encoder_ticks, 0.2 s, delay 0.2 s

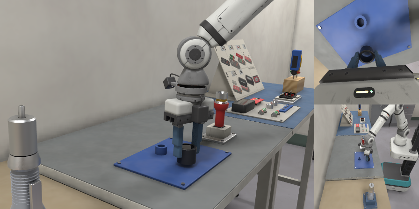R joints -46 30 106 0 43 -128, 418 373 843, 0 1 -100, -11 -99 -1, 44. Torso joints 410. Camera -62 930 1121, 71 -67 -23, -68 -73 4
1523,2388,3258,2052,2541,596,44,410

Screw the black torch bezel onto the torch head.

1580,2292,3276,2052,2621,540,35,410
